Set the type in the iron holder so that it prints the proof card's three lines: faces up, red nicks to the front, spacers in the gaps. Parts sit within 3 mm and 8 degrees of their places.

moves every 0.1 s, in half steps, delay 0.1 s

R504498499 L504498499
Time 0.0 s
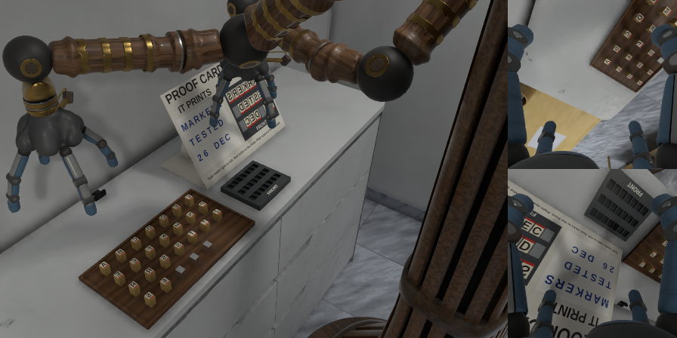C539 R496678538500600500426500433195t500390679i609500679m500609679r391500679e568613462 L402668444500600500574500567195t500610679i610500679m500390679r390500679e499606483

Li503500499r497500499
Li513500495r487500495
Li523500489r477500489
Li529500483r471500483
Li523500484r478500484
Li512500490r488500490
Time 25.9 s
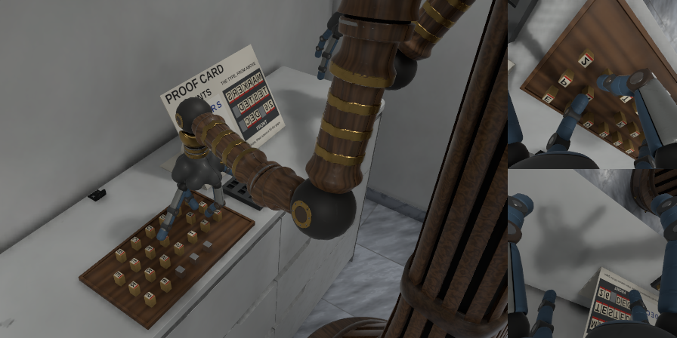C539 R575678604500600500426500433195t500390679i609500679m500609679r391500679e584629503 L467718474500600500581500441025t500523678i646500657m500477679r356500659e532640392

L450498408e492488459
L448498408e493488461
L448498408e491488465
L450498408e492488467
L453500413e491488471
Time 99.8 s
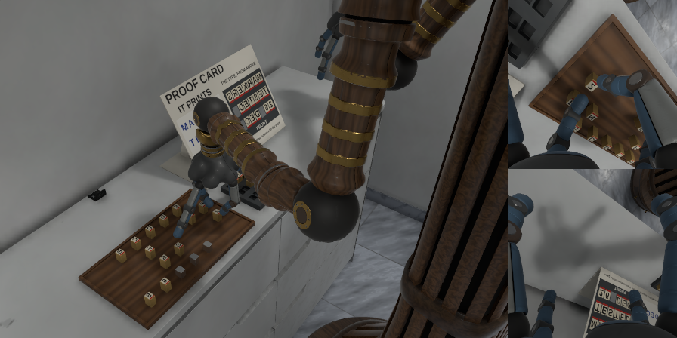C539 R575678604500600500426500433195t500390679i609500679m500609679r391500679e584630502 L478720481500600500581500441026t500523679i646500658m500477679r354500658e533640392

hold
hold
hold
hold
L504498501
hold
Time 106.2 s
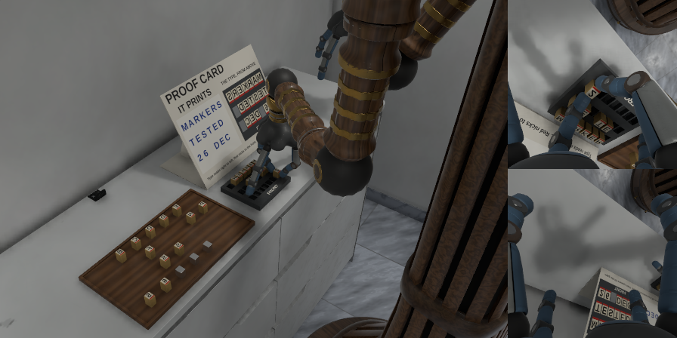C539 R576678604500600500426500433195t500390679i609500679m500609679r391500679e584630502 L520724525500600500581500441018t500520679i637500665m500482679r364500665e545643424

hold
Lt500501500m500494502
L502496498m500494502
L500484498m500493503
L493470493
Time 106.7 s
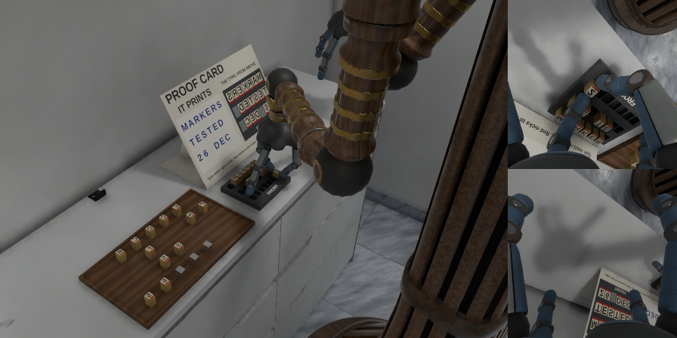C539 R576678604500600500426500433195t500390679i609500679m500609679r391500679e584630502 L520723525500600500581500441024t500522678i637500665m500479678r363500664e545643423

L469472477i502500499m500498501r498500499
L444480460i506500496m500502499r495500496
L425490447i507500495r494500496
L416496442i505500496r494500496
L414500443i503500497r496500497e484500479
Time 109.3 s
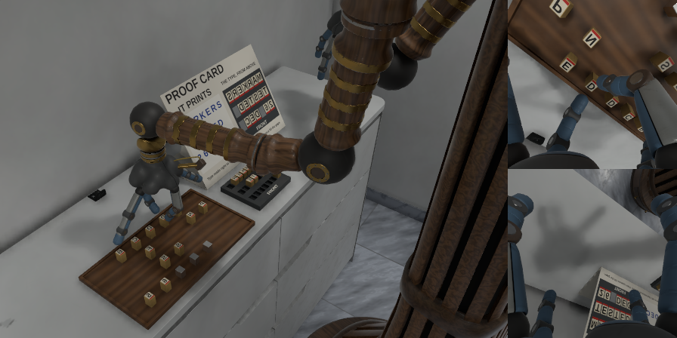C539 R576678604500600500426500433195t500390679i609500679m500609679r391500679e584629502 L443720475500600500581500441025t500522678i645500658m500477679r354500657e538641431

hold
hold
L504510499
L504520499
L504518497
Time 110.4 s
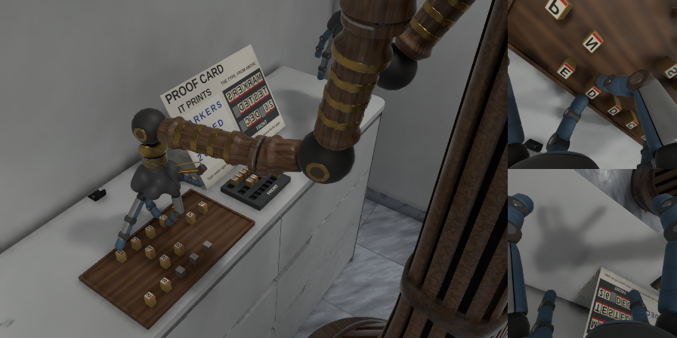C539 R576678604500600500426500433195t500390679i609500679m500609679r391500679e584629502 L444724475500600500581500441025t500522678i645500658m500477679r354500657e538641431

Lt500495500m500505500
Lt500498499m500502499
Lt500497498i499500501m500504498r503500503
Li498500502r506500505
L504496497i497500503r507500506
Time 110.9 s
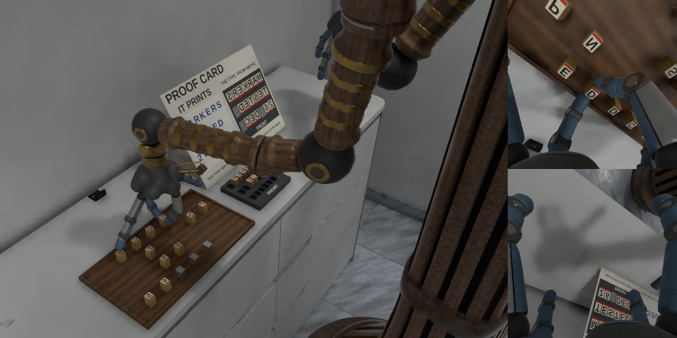C539 R576678604500600500426500433195t500390679i609500679m500609679r391500679e584629502 L444724475500600500581500441018t500518679i645500659m500481679r355500658e538641431

L504482497
L506466501i498500502r504500503
L521454512
L541452525
L564468539
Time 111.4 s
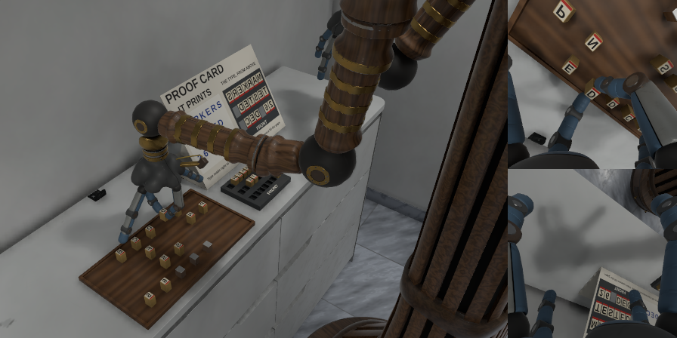C539 R575678604500600500426500433195t500390679i609500679m500609679r391500679e584629502 L445718476500600500581500441017t500518679i641500662m500481679r363500665e538642428

L581488550
L590498554
L590500556
L588500557
L588500557
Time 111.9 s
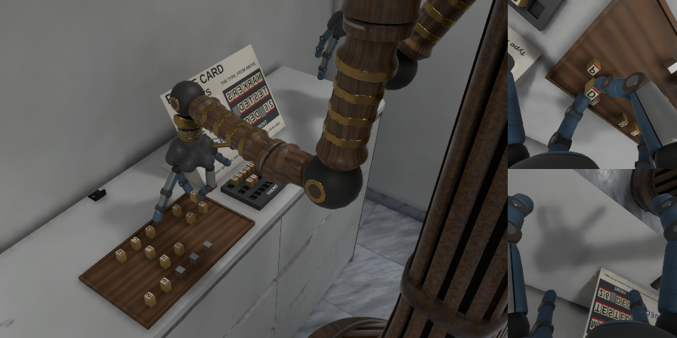C539 R576678604500600500426500433195t500390679i609500679m500609679r391500679e584629502 L466714490499600499581501441017t500518679i640500663m500481679r363500665e539643414

L588500557
L587500553
L583500550
L574502545
L553508533
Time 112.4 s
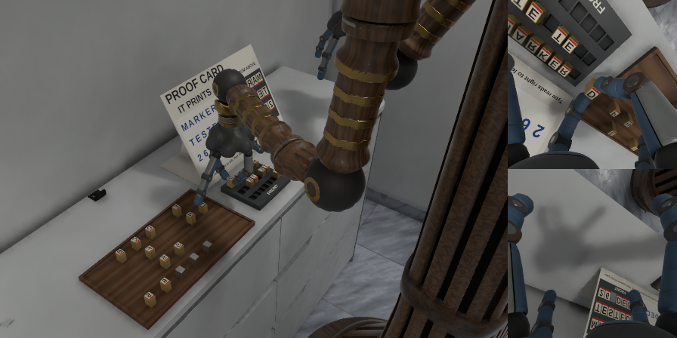C539 R576678604500600500426500433195t500390679i609500679m500609679r391500679e584629502 L489714505499600500581500441017t500518679i640500663m500481679r363500665e540643413

L532514520
L516510507
hold
hold
hold
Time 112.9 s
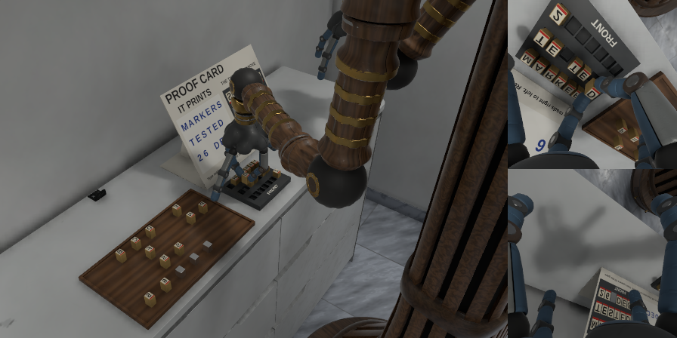C539 R576678604500600500426500433195t500390679i609500679m500609679r391500679e584629502 L498716511500600500581500441017t500518679i640500663m500481679r363500665e541643415

hold
hold
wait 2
L502510498
L502520500
L502522500
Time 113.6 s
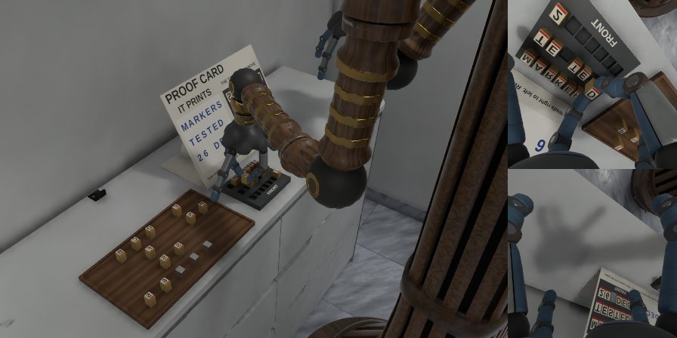C539 R576678604500600500426500433195t500390679i609500679m500609679r391500679e584629502 L497717510500600500581500441017t500518679i640500663m500481679r363500665e541643415

L502518498
L502514498
L502512500
L502506500
hold
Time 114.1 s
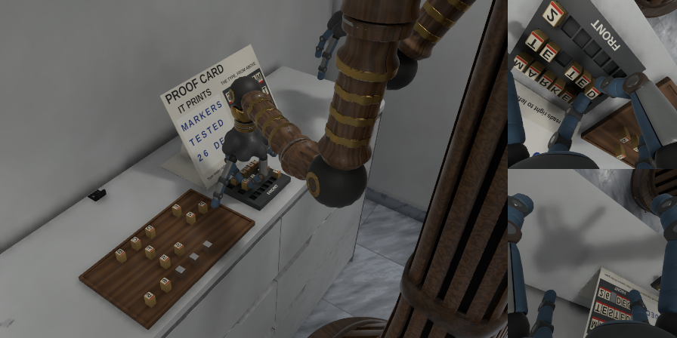C539 R576678604500600500426500433195t500390679i609500679m500609679r391500679e584629502 L497723511500600500581500441017t500518679i640500663m500481679r363500665e541643416

hold
L502502498
L502506498t500498500
L502504498t500499500i501500500m500501500
Lt500500499i501500500m500499500
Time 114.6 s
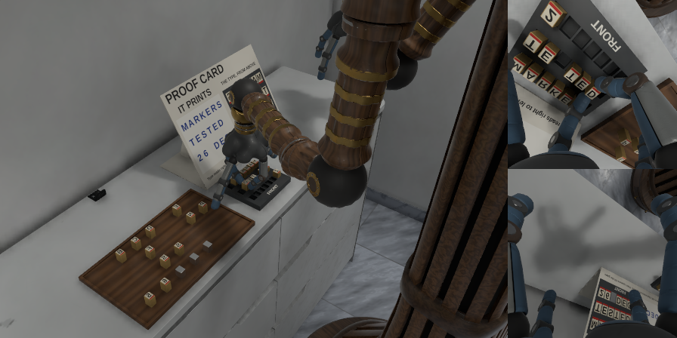C539 R576678604500600500426500433195t500390679i609500679m500609679r391500679e584629502 L498724510500600500581500441017t500519679i640500663m500482678r363500665e541643416

Lt500501499m500498500
Lt500502499m500497500
Lt500502500i499500501m500496501
hold
Lm500495501
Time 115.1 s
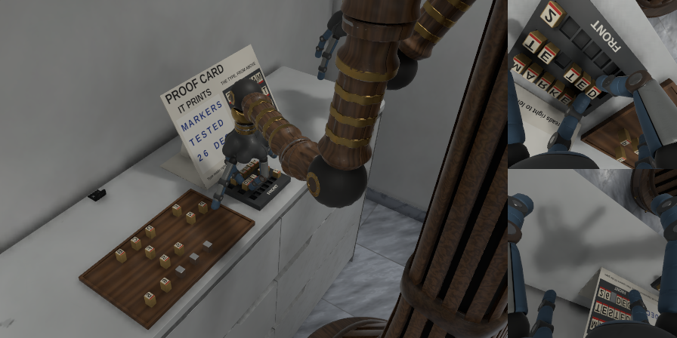C539 R576678604500600500426500433195t500390679i609500679m500609679r391500679e584629502 L498724510500600500581500441020t500521679i641500663m500482678r363500665e541643416

L502496498m500494502
L499482496
L496468489m500495502e490500492
L482470461i501500499m500499500r498500498
L466482429t500501500i503500497m500501499r495500496
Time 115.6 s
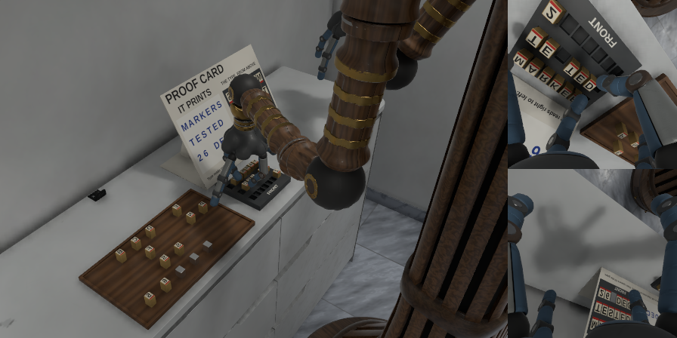C539 R576678604500600500426500433195t500390679i609500679m500609679r391500679e584629502 L497719509500600500581500441026t500521679i640500663m500476679r363500665e540643414

L452492407i504500496r493500495
L449498400m500501500r494500495
L451500399r496500497e478486425
L451500401e480484428
L451498403r496500496e487484433
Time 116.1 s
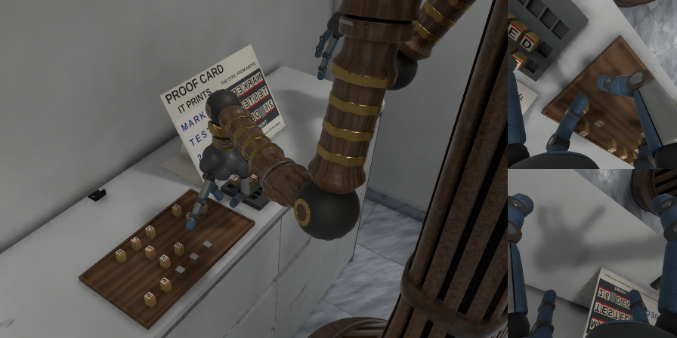C539 R576678604500600500426500433195t500390679i609500679m500609679r391500679e584629502 L483718483500600500581500441025t500522679i639500663m500477679r357500660e533640393

L451500403r498500498e490482437
L451500403r498500498e493480440
L451498401r496500497e495478442
L451498401e496478446
L451498401r498500498e497478450
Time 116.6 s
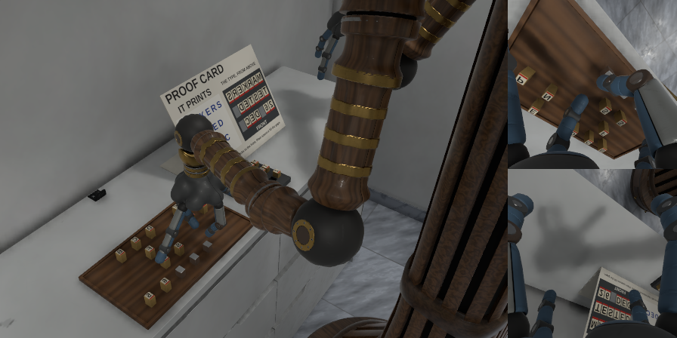C539 R575678604500600500426500433195t500390679i609500679m500609679r391500679e584629503 L469718456500600500581500441025t500522679i639500663m500477679r355500659e531634374

L451500401e497480454
L451500403e498480458
L454498409e497480462
L460500416e496480468
L470506436e496486478
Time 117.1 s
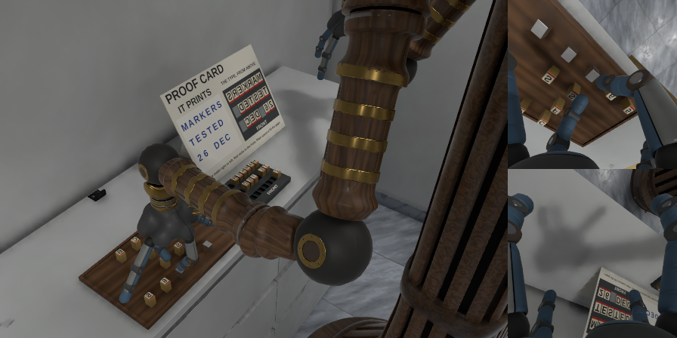C539 R575678604500600500426500433195t500390679i609500679m500609679r391500679e584630503 L455718430500600500581500441025t500522679i639500663m500477679r354500657e530628361

L482510461
L493506483
hold
hold
L504498499
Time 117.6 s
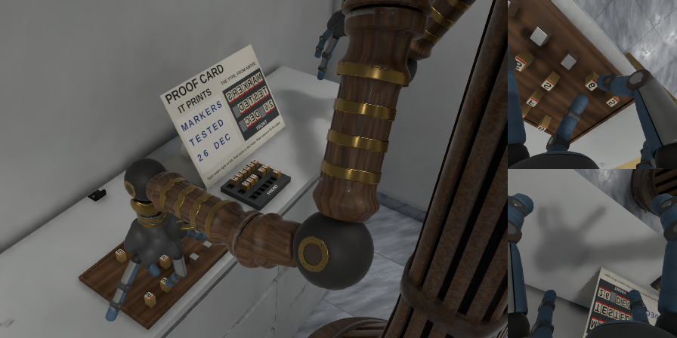C539 R575678604500600500426500433195t500390679i609500679m500609679r391500679e584629503 L451720423500600500581500441025t500522679i639500663m500477679r354500657e530626358

hold
L504498499
L506498499
hold
hold
hold
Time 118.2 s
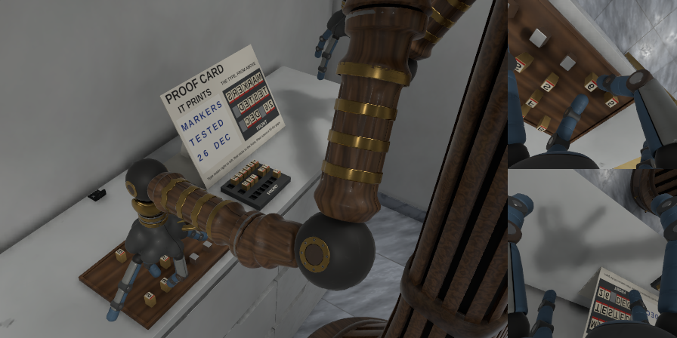C539 R575678604500600500426500433195t500390679i609500679m500609679r391500679e584629503 L452720423500600500581500441025t500522679i639500663m500477679r354500657e530626357

L504510501
L506520499
L504518499
L502512500
L504506499
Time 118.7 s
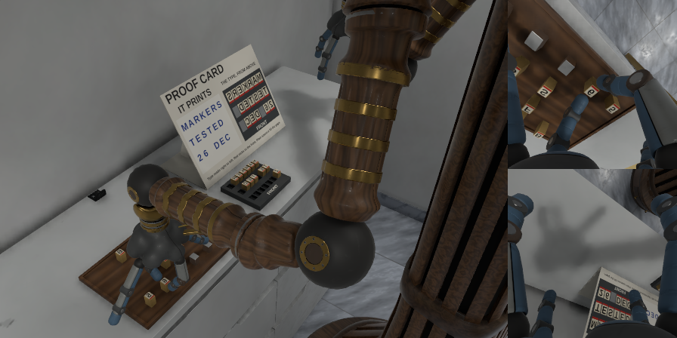C539 R575678604500600500426500433195t500390679i609500679m500609679r391500679e584629503 L452724423500600500581500441025t500522679i639500663m500477679r354500657e531627358

L504500499
hold
Lt500498500i507500494m500503500
Lt500495500m500505500
Lm500505500
Lm500503499
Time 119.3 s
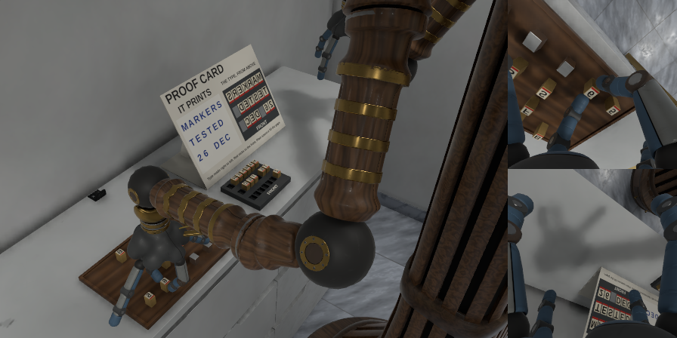C539 R575678604500600500426500433195t500390679i609500679m500609679r391500679e584629503 L452724423500600500581500441021t500520679i644500660m500479679r354500657e531627359

Lt500499499i499500501m500504498r503500503
Li497500503r505500505
L502496500t500497499i496500503
L502480500i497500503
L505464505i497500502
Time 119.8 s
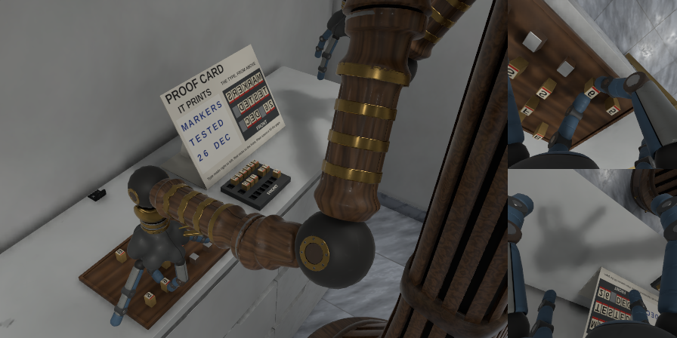C539 R575678604500600500426500433195t500390679i609500679m500609679r391500679e584629503 L452724423500600500581500441017t500519679i643500660m500482679r358500661e531627359

L519454523t500498499i496500503
L535452546
L550470570i497500502r501500501e499512518
L559490585e498518531
L562498590e499522541
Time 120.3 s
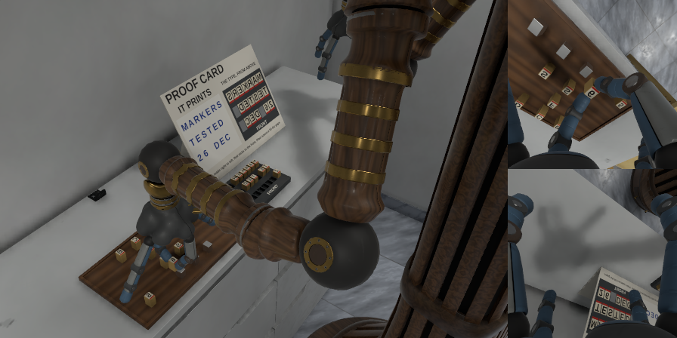C539 R576678604500600500426500433195t500390679i609500679m500609679r391500679e584630503 L459714432500600500581501441017t500518679i638500664m500482679r359500662e532627359

L562498592e500522545
L564500590e501522547
L564498590e501524551
L564498590e502524555
L564498590e503522558
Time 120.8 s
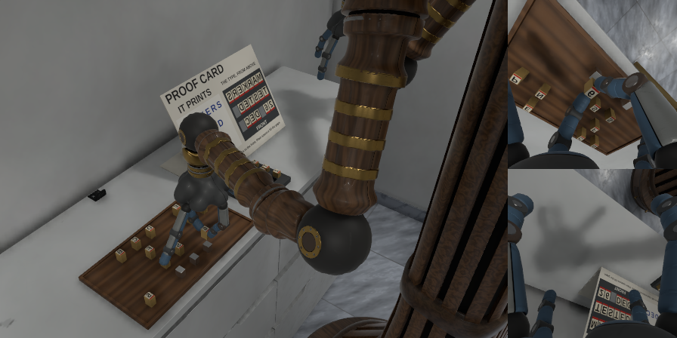C539 R575678604500600500426500433195t500390679i609500679m500609679r391500679e584630502 L475714457500600500581500441017t500518679i636500665m500482679r360500663e533633370

L562498590e504522562
L562498590e506522564
L564498590e509520568
L563498588e511518571
L561498588e514518575
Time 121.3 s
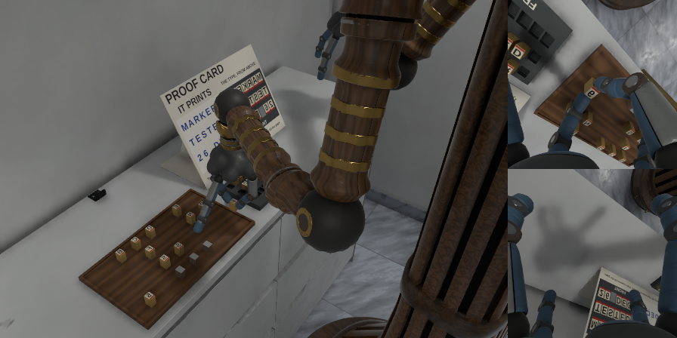C539 R575678604500600500426500433195t500390679i609500679m500609679r391500679e584629502 L492714482500600500581500441017t500518679i636500665m500482679r360500663e534639387

L562498590e517516578
L564498590
L561498588
L558500583
L553502576
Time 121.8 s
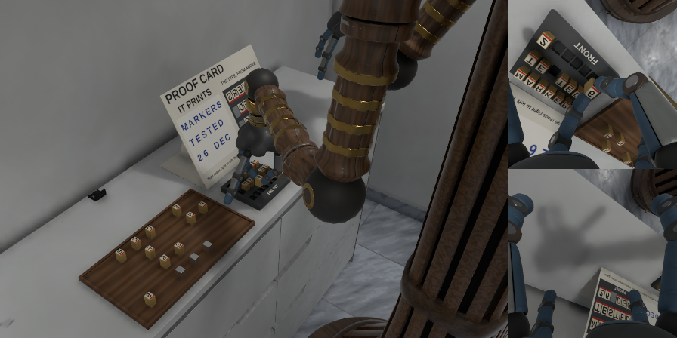C539 R576678604500600500426500433195t500390679i609500679m500609679r391500679e584630502 L508714507500600500581500441017t500518679i637500665m500482679r360500663e539643408

L539508556
L524512532502500500500
L512508512
hold
hold
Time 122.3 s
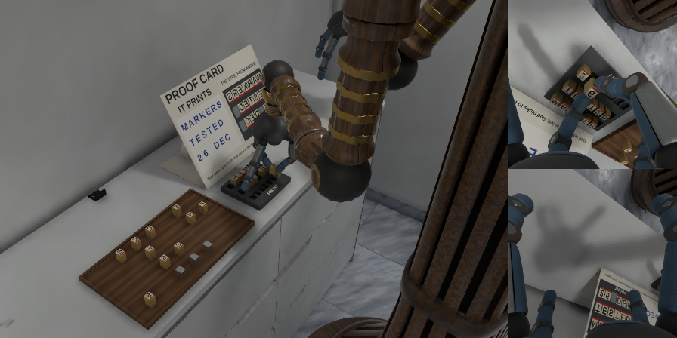C539 R576678604500600500426500433195t500390679i609500679m500609679r391500679e584630502 L518716521500600500581500441017t500518679i637500665m500482679r360500663e543643419

hold
hold
hold
L500500500
L498500498
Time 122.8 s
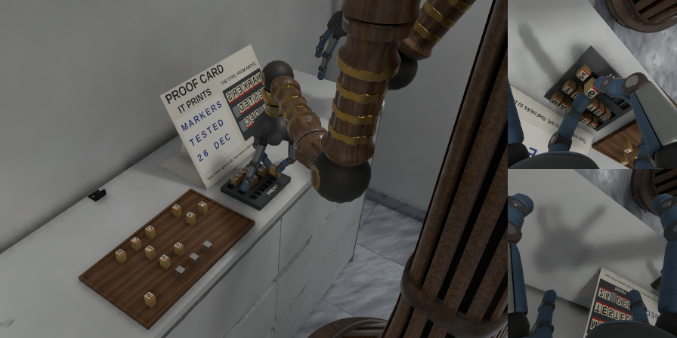C539 R576678604500600500426500433195t500390679i609500679m500609679r391500679e584630502 L518716521500600500581500441017t500518679i637500665m500482679r360500663e543643419

hold
hold
hold
L502508498
L504520497
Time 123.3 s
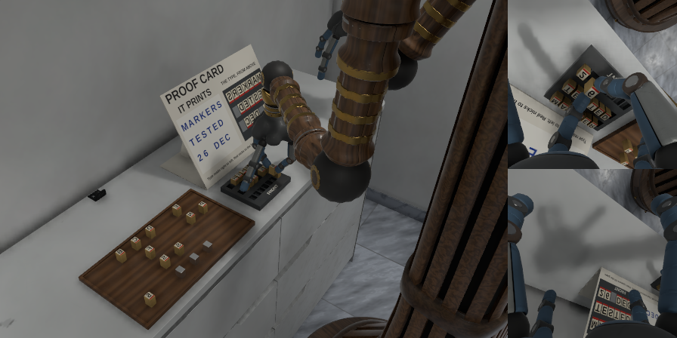C539 R576678604500600500426500433195t500390679i609500679m500609679r391500679e584630502 L517717521500600500581500441017t500518679i637500665m500482679r360500663e543643419

L502522498
L502518498
L502514498
L502510498
L502506498
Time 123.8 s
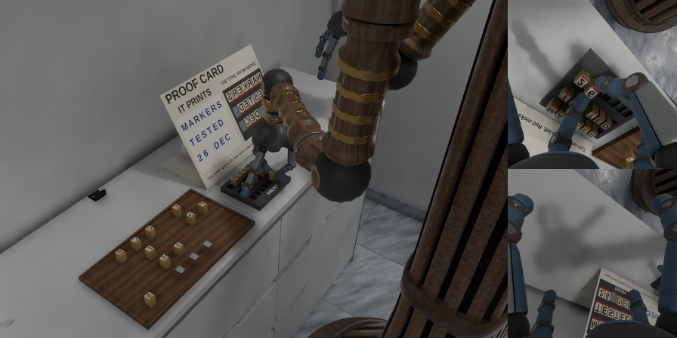C539 R576678604500600500426500433195t500390679i609500679m500609679r391500679e584630502 L517722520500600500581500441017t500518679i637500665m500482679r360500663e543643419

hold
hold
hold
L500502498
L500506498m500502500
Lt500499500m500501500
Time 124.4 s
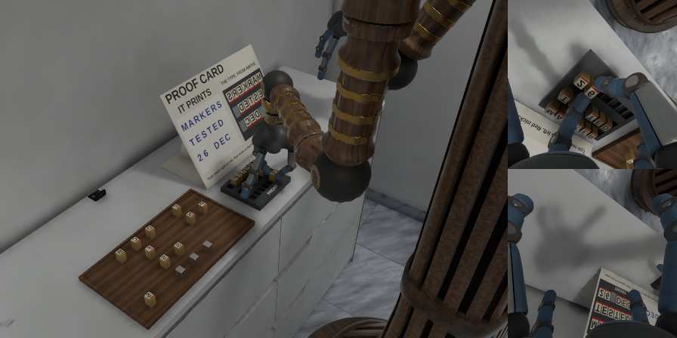C539 R576678604500600500426500433195t500390679i609500679m500609679r391500679e584630502 L517723520500600500581500441017t500518679i637500665m500482679r360500663e543643419

L502500500t500501500m500499500
Lt500501500m500498500
Lt500502500m500497500
Lt500502499m500496500
Lt500502499m500495500
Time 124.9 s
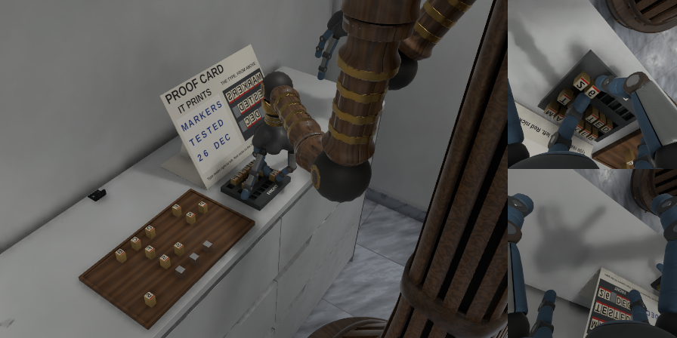C539 R576678604500600500426500433195t500390679i609500679m500609679r391500679e584630502 L517724520500600500581500441019t500520680i637500665m500481678r360500663e543643420

hold
L500496498m501495502
L499484496m501494502
L496472491m501495502
L482472467i503500498m500499501r498500498
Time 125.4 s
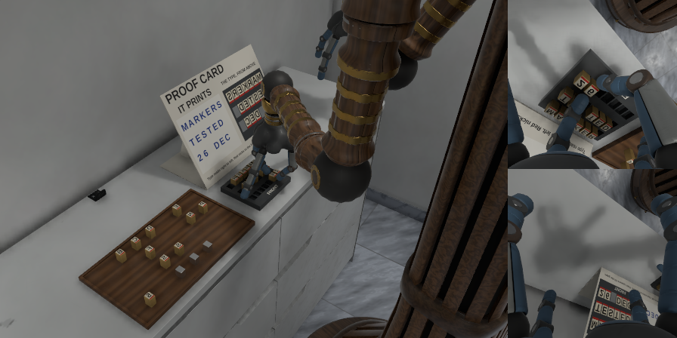C539 R576678604500600500426500433195t500390679i609500679m500609679r391500679e584630502 L517722520500600500581500441025t500522679i637500665m500477679r360500663e543643419

L464480440i506500495m500502500r496500497
L450490420i507500495r496500496
L445496411502500498500i506500495r495500496e472494426
L444500409e472490424
L443500411502500498500i501500499r498500498e479488429
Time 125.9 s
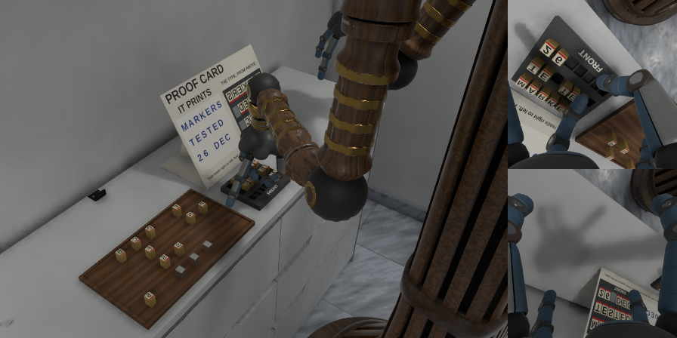C539 R576678604500600500426500433195t500390679i609500679m500609679r391500679e584630502 L507718504501600501581500441025t500522679i645500659m500477679r356500659e538642404

L443500413504500497500i504500496
L445500413
L445500413502500500500
L447498412502500500500e491482439
L447498410502500498500e489480441
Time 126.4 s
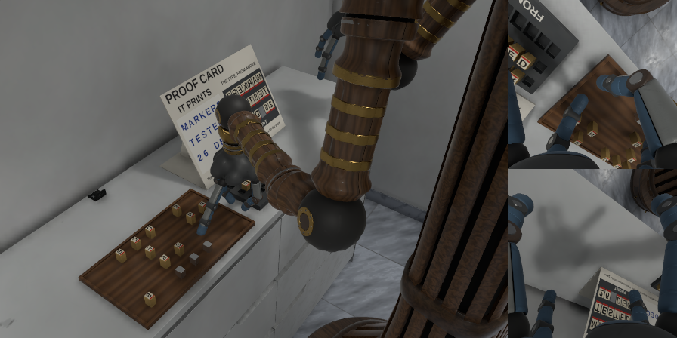C539 R576678604500600500426500433195t500390679i609500679m500609679r391500679e584629503 L491718480502600504581500441025t500522679i643500660m500477679r354500658e534638384

L445500415504500497500i505500496e494480448
L448500418e498482456
L456502427502498500500i503500497e499484462
L470506447
L482510467500500500500i499500501
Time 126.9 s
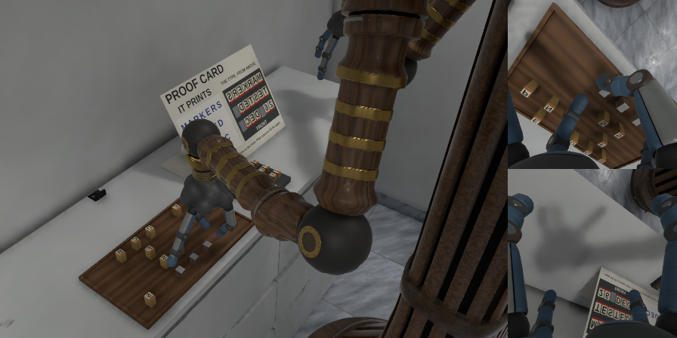C539 R575678604500600500426500433195t500390679i609500679m500609679r391500679e584630503 L476718458504600506581500441025t500522679i647500657m500477679r354500658e533632368

L491508485
hold
hold
hold
hold
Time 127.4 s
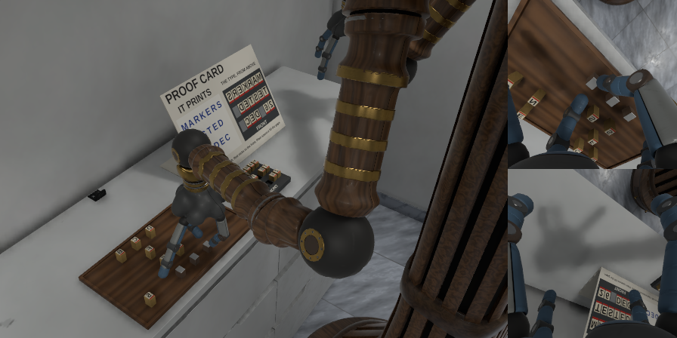C539 R575678604500600500426500433195t500390679i609500679m500609679r391500679e584630503 L473720453504600506581500441025t500522679i646500658m500477679r354500658e533632367

L504498499
hold
L506498501
hold
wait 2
L504514499
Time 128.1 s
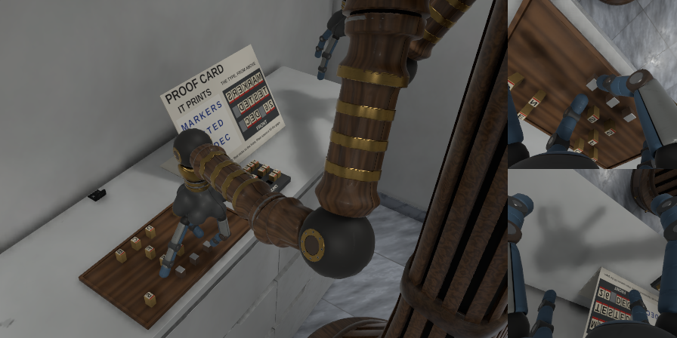C539 R575678604500600500426500433195t500390679i609500679m500609679r391500679e584630503 L474720453504600506581500441025t500522679i646500658m500477679r354500658e533631367

L504530499
L504528499
L504516499
hold
hold
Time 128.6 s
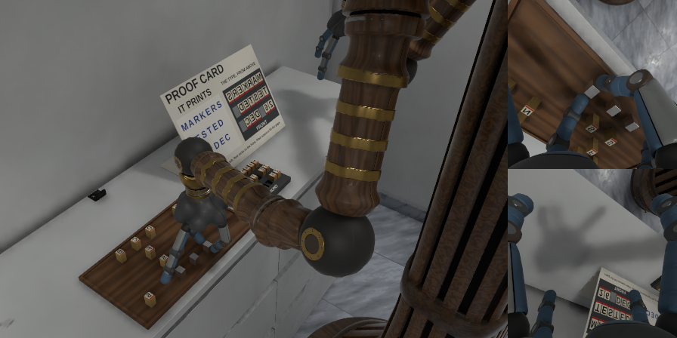C539 R575678604500600500426500433195t500390679i609500679m500609679r391500679e584630503 L474725453504600506581500441025t500522679i646500658m500477679r354500658e533632368

Lt500498500m500503500
Lt500496500m500505500
Lt500496500m500505500
Lt500496500m500505499
Lt500499499i498500502m500504498r502500502
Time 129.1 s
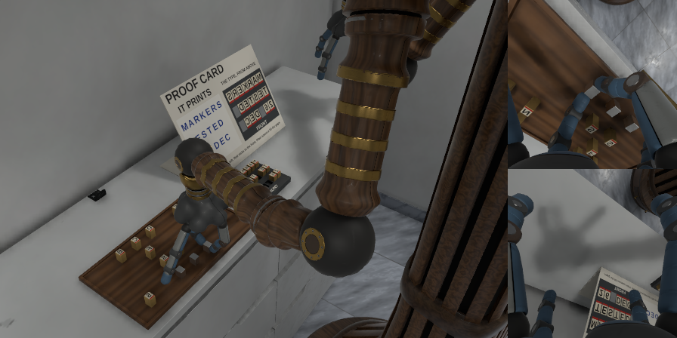C539 R575678604500600500426500433195t500390679i609500679m500609679r391500679e584630503 L474725453504600506581500441018t500519679i646500658m500481679r354500658e533632368

Lt500499499i496500503r505500504
L502496500r506500505
L502482500i497500503m500502499r506500505
L505464505i496500503
L513454526e494502509
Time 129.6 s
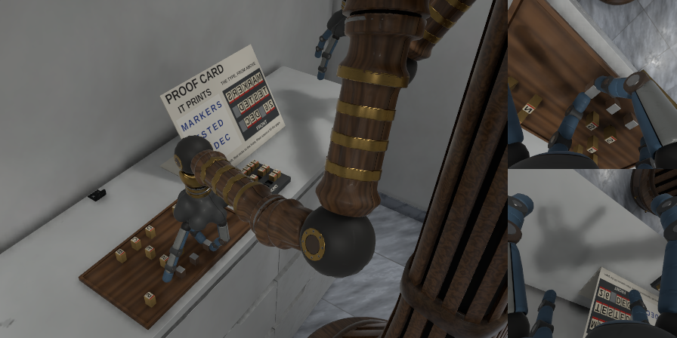C539 R575678604500600500426500433195t500390679i609500679m500609679r391500679e584630503 L474723453504600506581500441017t500519679i642500661m500482679r361500663e533632367

L522454553e491510526
L533470577t500498499i498500501r502500501e493522552
L540488594e499528569
L542498602e501528581
L541498600e506526584
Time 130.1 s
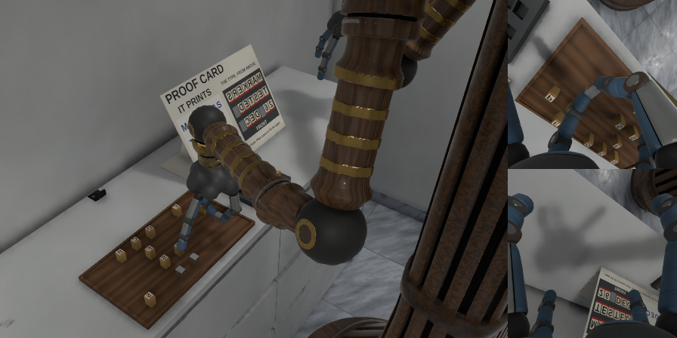C539 R575678604500600500426500433195t500390679i609500679m500609679r391500679e584630503 L481715472504600506581500441017t500519679i636500665m500482679r364500665e532636376

L541498598e510524586
L541498598e515520589
L540498592e519516588
L536500585e519512582
L526508562e516508562
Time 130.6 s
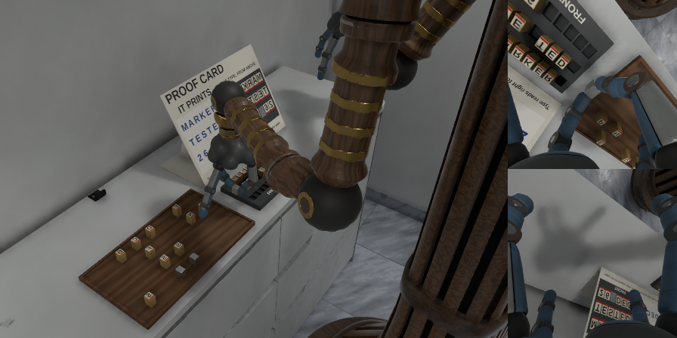C539 R576678604500600500426500433195t500390679i609500679m500609679r391500679e584629502 L492716499505600506581500441017t500519679i636500665m500482679r364500665e536641399

L517514537
L507508515
L502500502
hold
hold
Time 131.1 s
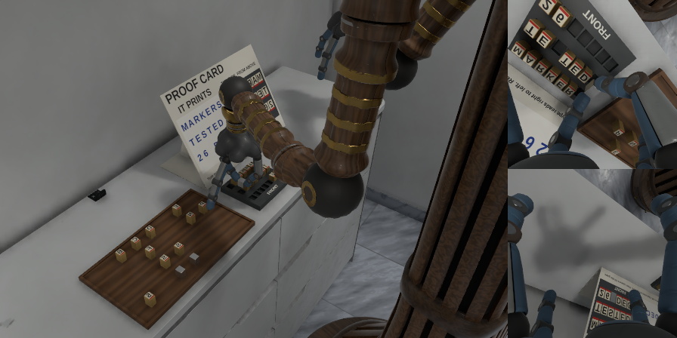C539 R576678604500600500426500433195t500390679i609500679m500609679r391500679e584629502 L495718506504600506581500441017t500519679i636500665m500482679r364500665e538642408

hold
hold
L500500498
L500500498
hold
Lm499501500
